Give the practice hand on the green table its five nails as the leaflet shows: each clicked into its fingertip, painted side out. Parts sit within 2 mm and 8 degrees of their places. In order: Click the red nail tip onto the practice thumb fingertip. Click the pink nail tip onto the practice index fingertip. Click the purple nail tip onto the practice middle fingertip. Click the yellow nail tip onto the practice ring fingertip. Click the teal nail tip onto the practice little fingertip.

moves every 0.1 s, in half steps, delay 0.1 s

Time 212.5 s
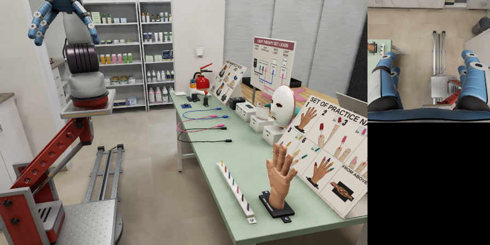C524 R422508416509584447402498480126t518426647i518574647m482574647r482426647e381432534

hold
B500495500
B500482500
B499466500
B499453500
B499448500
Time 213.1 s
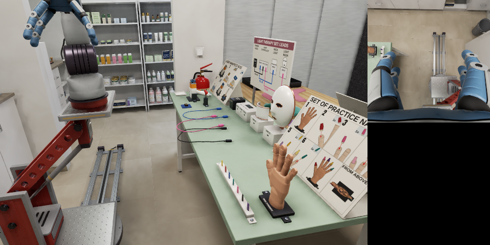C524 R423508409509584447402498480126t518426647i518574647m482574647r482426647e382432527

B499451500
B500461500
B500476500
hold
hold
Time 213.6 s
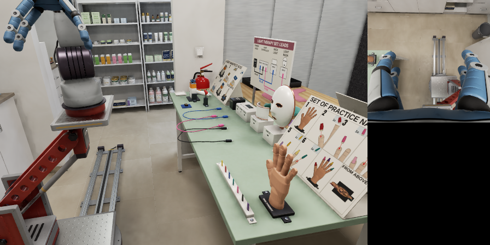C524 R427508386509584447402498480126t518426647i518574647m482574647r482426647e386432504

hold
hold
hold
hold
R506510496500492508500t500503500i500498500m500498500r500502500
R514520494500482518500t500506500i500494500m500494500r500506500
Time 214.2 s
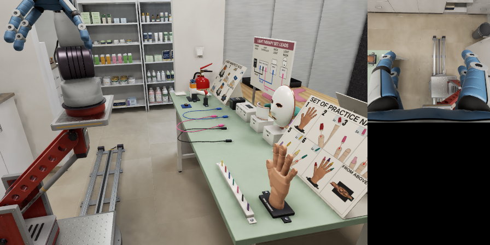C524 R427508387509584447402498480126t518426647i518574647m482574647r482426647e386432505

R520528492500476522500t500509500i500491500m500491500r500509500
R522530492498472524500t500510500i500490500m500490500r500510500
R524530490498472524500t500509500i500490500m500490500r500510500
R526530493498472524500t500507500i500490500m500490500r500510500
R526528493498472524500t500505500i500496500m500496500r500504500
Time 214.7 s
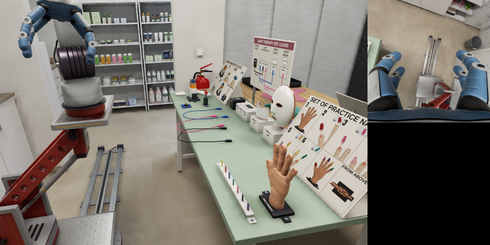C524 R432515385504585447411479460107t518439647i518561647m482561647r482439647e388431497

R528528495498470524500t500505500i500496500m500496500r500504500
R528528495498470522500t500499500i500493500m500493500r500507500
R528528495498472522500t500512501i500474499m500474499r500526499
R530528497498472522500t500498500i500500499m500500499r500500499
R532526499498470522500t500500499i500504500m500504500r500496500
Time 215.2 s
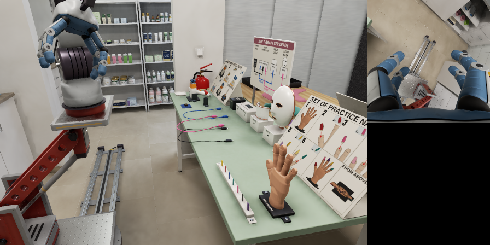C524 R439522383500584446432460439087t518445647i518548647m482548647r482452647e392430488

R532526499498470522500t500496499i500513500m500513500r500487500
R534526499498470520500
R534528501498470520500
R534526503498468520500
R536528503498468520500
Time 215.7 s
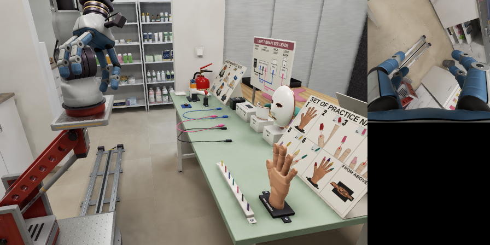C524 R448530382498582443460447425092t518446647i518554647m482554647r482446647e398430481

R538526505496470520500
R538526505496470520500
R538528507498468520500
R538528509498468518500
R538528511498468518500
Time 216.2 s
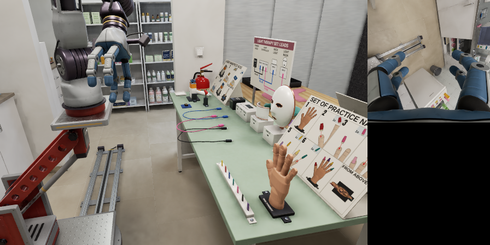C524 R459537383499580440494440420092t518446647i518554647m482554647r482446647e405431475

R538526513496468518500
R540528513496468518500
R540528515498468518500
R540530517498468518500
R540530519496468518500
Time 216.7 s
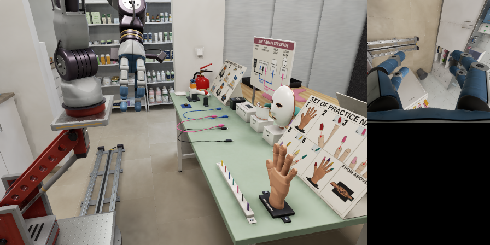C524 R469544387503579438528440425092t518446647i518554647m482554647r482446647e412433471

R540530521496468518500
R540530521498466518500
R540530523498466516500
R540530525498468516500
R537530527498468516500
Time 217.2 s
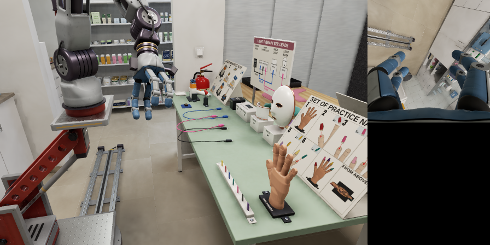C524 R480552392509578438559445441092t518446647i518554647m482554647r482446647e421435468

R537532529498468516500
R537532531496466516500
R535532533496466516500
R533532533498466516500
R533534535498466516500
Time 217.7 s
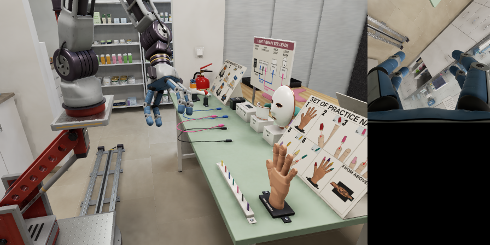C524 R491561400516577439582455464092t518446647i518554647m482554647r482446647e430438467

R533534537498468516500
R531534539498468516500
R531534539498466516500
R529534541498466516500
R527536543498466514500
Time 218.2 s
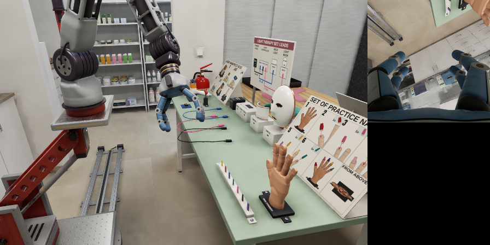C524 R499569409522579442594466490092t518446647i518554647m482554647r482446647e438442467

R525536545498466514500
R523536546498466514500
R521536546496466514500
R521536546496466514500
R519536548498466514500
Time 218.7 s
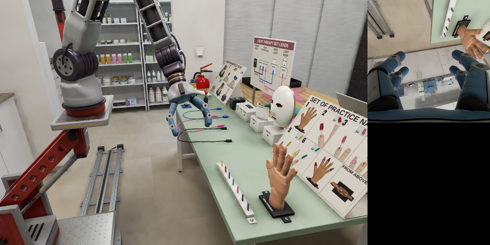C524 R507580422529580448595482524092t518446647i518554647m482554647r482446647e447446469

R517536550498466514500
R513536550498466514500
R511536550498466514500
R509534546500468514500
R507528540500472512500
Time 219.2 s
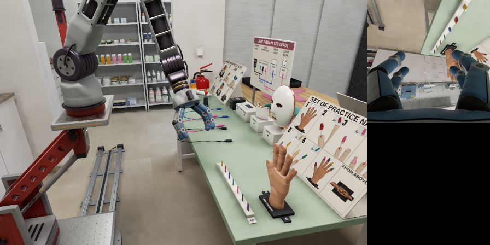C524 R511590436533583455585495553092t518446647i518554647m482554647r482446647e455451472

R504516524500484506500
hold
hold
R500500500500500500500
R502504500498502500500t500503500i500499500m500499500r500501500
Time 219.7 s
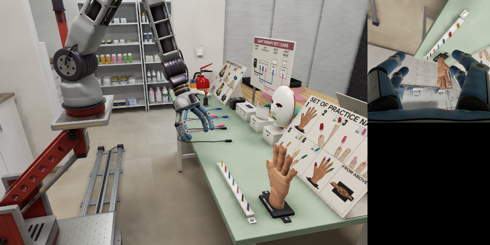C524 R512594442534585459577500564092t518446647i518554647m482554647r482446647e458452474

R516520498494510498500t500507500i500496500m500496500r500504500
R532538497490520496500t500510500i500492500m500492500r500508500
R542552495488528494500t500510500i500490500m500490500r500510500
R546556495486532492500t500507500i500489500m500489500r500511500
R548560497484532494500t500504500i500489500m500489500r500511500
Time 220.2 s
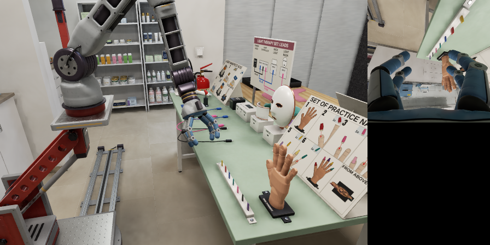C524 R519603441529580448586501550073t518457647i518546647m482546647r482454647e468461476

R548560499482532494500t500503500i500488500m500488500r500512500
R546560501482532492500t500504500i500488500m500488500r500512500
R546560503484530492500t500507500i500488500m500488500r500512500
R540554505488524494500t500510500i500488500m500488500r500512500
R530542507492516496500t500511500i500488500m500488500r500512500
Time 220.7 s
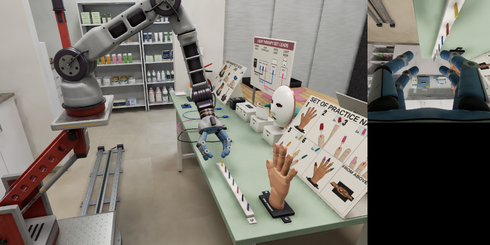C524 R531618440516570430597501523049t518464647i518529647m482529647r482471647e486484484

R516522502496508498500t500511500i500489500m500489500r500511500
R506508500t500511500i500494500m500494500r500506500
Rt500511500i500496500m500496500r500504500
Rt500509497i500486495m500486495r500514495
R504502502t500501500i500498500m500498500r500502500
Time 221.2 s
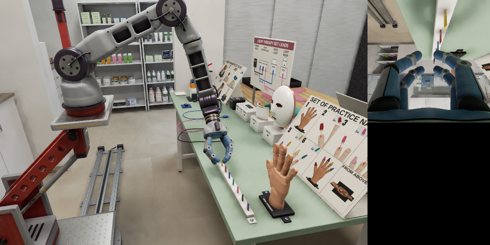C524 R534623441513568428598500518020t518481647i518517647m482517647r482483647e491492486

R520510506t500501500i500501500m500501500r500499500
R536522509500502498500
R530526507
R514526502
R504520500
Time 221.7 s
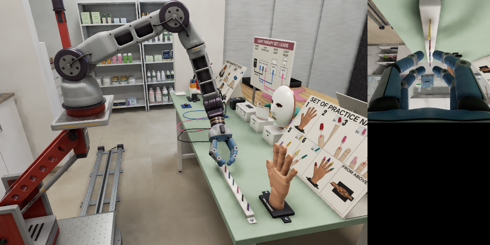C524 R540627442513568428599499516016t518484646i518516646m482516646r482485646e493498487

R502514500
R500506500
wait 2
R500500500
Rt500501500i500499500m500499500r500501500
Rt500504500i500495500m500495500r500505500
Rt500504500
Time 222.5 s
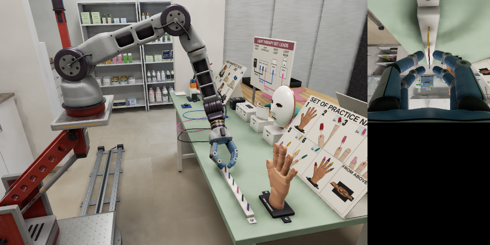C524 R540630442513568428599499517016t518484646i518516646m482516646r482484646e494501487

Rt500504500i500495500m500495500r500505500
Rt500504500i500495500m500495500r500505500
Rt500504500i500495500m500495500r500505500
Rt500504500i500495500m500495500r500505500
Rt500504500i500495500m500495500r500505500
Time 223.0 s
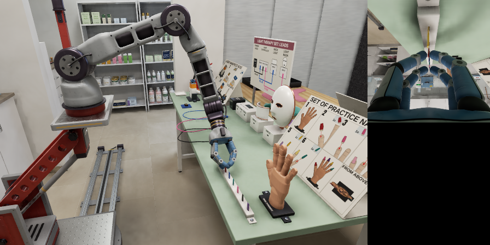C524 R540630442513568428599499517002t518490646i518509647m482509647r482491647e494501487

Rt500506498i500491496m500491496r500509496
Rt500518490i500473484m500474484r500526484
Rt500529480i500459467m500460468r500540468
Rt500531477i500457463m500458464r500542464
R500498500t500531478i500456463m500458464r500542464
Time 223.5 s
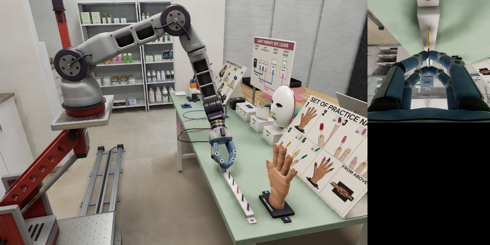C524 R540630442513568428599499517000t518493646i518506646m482505646r482495646e494501487

R500490500i500457464m500458465r500542465
R500476500t500530479
R502456494496500500500
R508440486490500498500
R516434478480500496500
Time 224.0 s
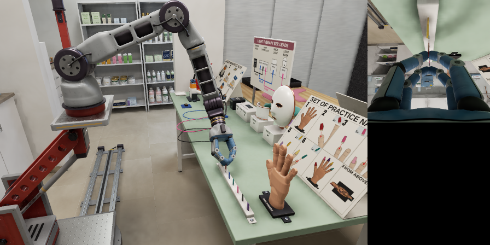C524 R540625441513567427599499517000t518494645i518506646m482504645r482496645e493497487

R521436470468500495500
R529442463462500493500
R535448459460500493500
R541456457460500493500
R547464457460500493500
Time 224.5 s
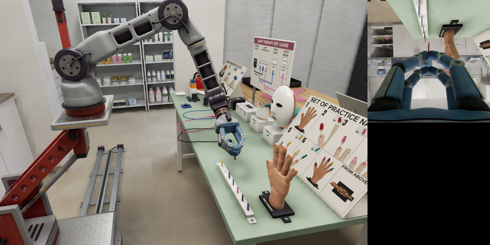C524 R547607433516545412599499517000t518494645i518506646m482504645r482496645e492496488

R557474461460498493500
R563484467462498493500
R560494479470500493500
R552500489480500496500
R530504497
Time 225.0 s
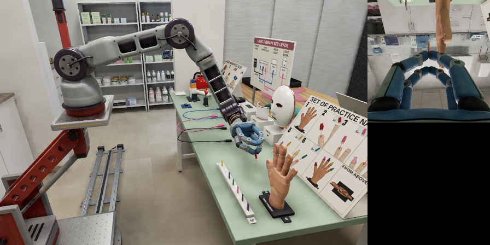C524 R561600423517513402599499517000t518494645i518506646m482504645r482496645e498514485

R510502498496498500500
hold
hold
hold
hold
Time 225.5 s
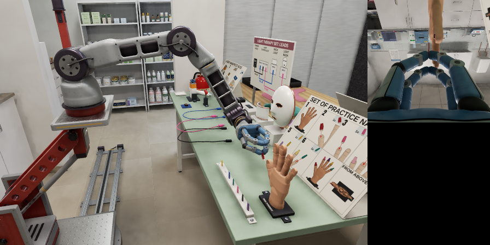C524 R565600422517508402598499517000t518494645i518506646m482504645r482496645e499518485

R510502502500502502500
R520504502500504504500
R518506500500504504500
R510504496
R504506496
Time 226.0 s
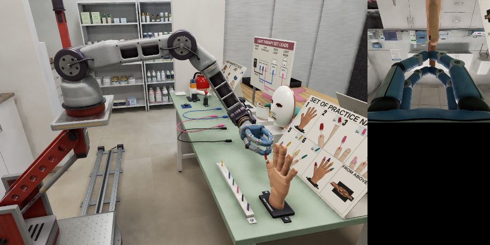C524 R568601423515509401599501515000t518494645i518506646m482504645r482496645e499522485

R502506494
R502508494
R502508492
R502510492
R500514488
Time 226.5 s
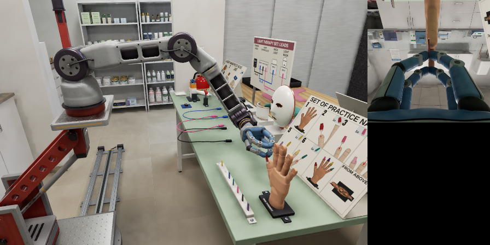C524 R569602422515508401599501515000t518494645i518506646m482504645r482496645e500524485

R500518486
R498518484
R498518484
R498516484
R498510486
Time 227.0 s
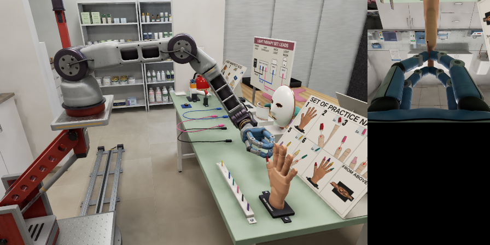C524 R569603422515509402599501515000t517495645i518506645m482504645r482496645e500525485

R496506490
R496506490
hold
hold
R496500496
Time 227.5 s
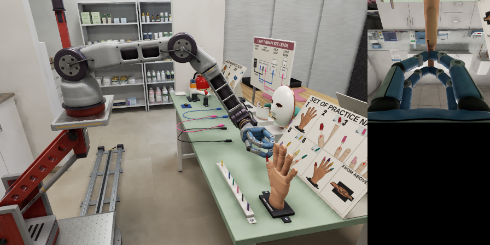C524 R569603422515509402599501515000t518495644i518506646m482504645r482496645e500524485

R496494500
R498492502498494506500
R500494504498490510500
hold
R502500500500498502500
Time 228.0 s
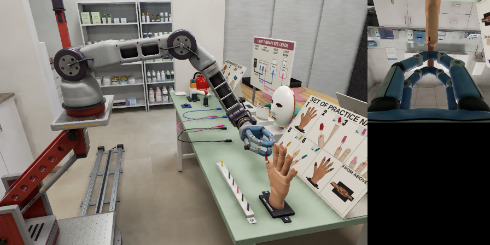C524 R569601422519509402598506519000t518494645i518506646m482504645r482496645e499521484

hold
R500500500
hold
hold
R500500502
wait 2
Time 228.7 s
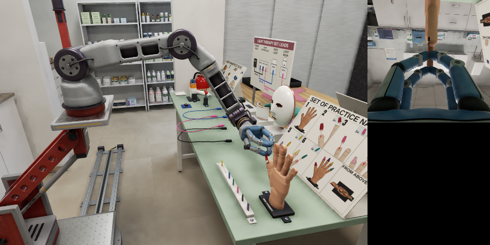C524 R569601422519509402598506520000t518494645i518506646m482504645r482496645e499521485

hold
R498500500502490494500
R496500498502482488500
R496500498502488490500
hold
R500504500
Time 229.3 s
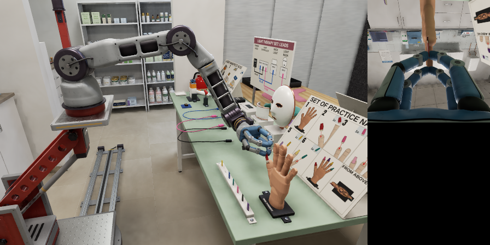C524 R569601422528509404596500528000t518494645i518506646m482504645r482496645e499518484

R500504496
R500506494
R502508494
R502510494
R500514490
